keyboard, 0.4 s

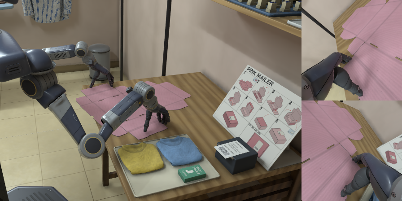R 54 796 1205, -4 100 -6, 62 7 78, 96, tips 15 -12 123, 21 106 124, 4 107 126, -13 107 122, -28 104 102. L -236 798 1586, -7 100 -3, -91 -8 -40, 96, tips 15 12 123, 21 -106 124, 4 -107 125, -13 -107 122, -28 -104 102. Base. Camera 1596, 3 49 87, 100 -5 0

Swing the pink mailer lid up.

R> a52 s28 e6 L> a11 e6 middle -1 1 0
